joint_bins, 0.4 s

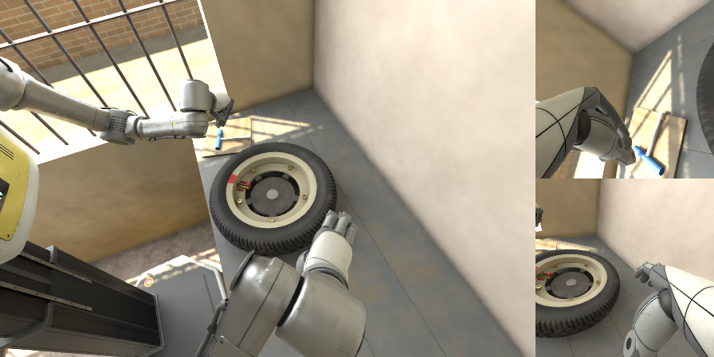R joints 16 39 -2 116 66 -85 8, 567 -288 256, -17 30 -94, 87 50 0, 104, tips 6 -39 115, 25 143 112, 7 143 112, -11 144 108. L joints 20 21 -34 108 -15 -115 58, 548 279 174, -19 28 -94, -81 -58 -1, 0, tips 19 -45 123, 20 -57 124, 7 -47 80, -11 -44 71. Torso joints 887. Base. Camera 481 -449 768, 15 58 -80, 91 -40 -12

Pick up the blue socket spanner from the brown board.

128 128 128 128 128 128 128 255 128 128 128 128 128 128 128 128 128 128 128 128 128 128 127 129 128 129 127 0 127 129 128 127 128 128 128 128 124 128 128 124 128 128 128 128
